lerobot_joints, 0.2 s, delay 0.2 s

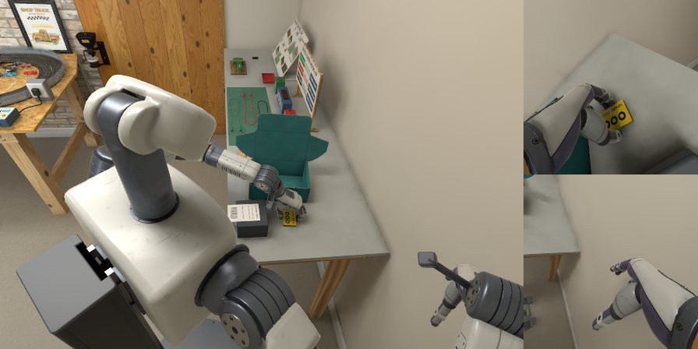R joints -15 65 53 123 77 -97 12, 384 -477 326, 0 0 -100, 100 0 0, 96, tips 15 -12 123, 23 106 124, 6 106 125, -10 40 66, -21 39 60. L joints 60 29 -88 94 47 -45 26, 531 5 15, 0 0 -100, -66 75 0, 48, tips 15 -15 125, 23 -78 125, 6 -79 126, -10 -40 66, -22 -39 59. Torso joints 780. Base. Camera -76 -330 915, 55 44 -71, 67 -74 5
{"right_j1.pos": -15.3, "right_j2.pos": 65.3, "right_j3.pos": 53.4, "right_j4.pos": 122.9, "right_j5.pos": 76.7, "right_j6.pos": -96.8, "right_j7.pos": 12.3, "right_grip.pos": 100, "right_thumb_x.pos": 15.0, "right_thumb_y.pos": -12.3, "right_thumb_z.pos": 123.0, "right_index_x.pos": 23.2, "right_index_y.pos": 105.5, "right_index_z.pos": 124.3, "right_middle_x.pos": 5.9, "right_middle_y.pos": 106.3, "right_middle_z.pos": 125.3, "right_ring_x.pos": -9.9, "right_ring_y.pos": 40.3, "right_ring_z.pos": 66.1, "right_little_x.pos": -21.3, "right_little_y.pos": 39.4, "right_little_z.pos": 59.6, "left_j1.pos": 59.9, "left_j2.pos": 29.4, "left_j3.pos": -88.1, "left_j4.pos": 94.3, "left_j5.pos": 47.2, "left_j6.pos": -44.7, "left_j7.pos": 25.8, "left_grip.pos": 50, "left_thumb_x.pos": 15.1, "left_thumb_y.pos": -14.8, "left_thumb_z.pos": 124.5, "left_index_x.pos": 23.4, "left_index_y.pos": -77.7, "left_index_z.pos": 125.4, "left_middle_x.pos": 6.3, "left_middle_y.pos": -78.6, "left_middle_z.pos": 125.5, "left_ring_x.pos": -9.8, "left_ring_y.pos": -40.5, "left_ring_z.pos": 65.6, "left_little_x.pos": -21.5, "left_little_y.pos": -39.2, "left_little_z.pos": 59.1, "t1.pos": 780.5, "forward.pos": 0.0, "left.pos": 0.0, "turn_left.pos": 0.0}

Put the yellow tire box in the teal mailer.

{"right_j1.pos": -15.3, "right_j2.pos": 65.3, "right_j3.pos": 53.4, "right_j4.pos": 122.9, "right_j5.pos": 76.7, "right_j6.pos": -96.8, "right_j7.pos": 12.3, "right_grip.pos": 100, "right_thumb_x.pos": 14.9, "right_thumb_y.pos": -12.0, "right_thumb_z.pos": 123.1, "right_index_x.pos": 23.1, "right_index_y.pos": 105.7, "right_index_z.pos": 124.2, "right_middle_x.pos": 6.0, "right_middle_y.pos": 106.3, "right_middle_z.pos": 125.3, "right_ring_x.pos": -9.8, "right_ring_y.pos": 40.5, "right_ring_z.pos": 66.2, "right_little_x.pos": -21.1, "right_little_y.pos": 39.5, "right_little_z.pos": 59.6, "left_j1.pos": 59.9, "left_j2.pos": 29.4, "left_j3.pos": -88.1, "left_j4.pos": 94.3, "left_j5.pos": 47.3, "left_j6.pos": -44.8, "left_j7.pos": 25.8, "left_grip.pos": 31, "left_thumb_x.pos": 16.9, "left_thumb_y.pos": -44.9, "left_thumb_z.pos": 116.8, "left_index_x.pos": 22.8, "left_index_y.pos": -62.9, "left_index_z.pos": 122.7, "left_middle_x.pos": 6.3, "left_middle_y.pos": -64.0, "left_middle_z.pos": 120.9, "left_ring_x.pos": -9.8, "left_ring_y.pos": -40.5, "left_ring_z.pos": 62.6, "left_little_x.pos": -21.5, "left_little_y.pos": -39.1, "left_little_z.pos": 57.1, "t1.pos": 780.5, "forward.pos": -0.1, "left.pos": 0.0, "turn_left.pos": 0.0}
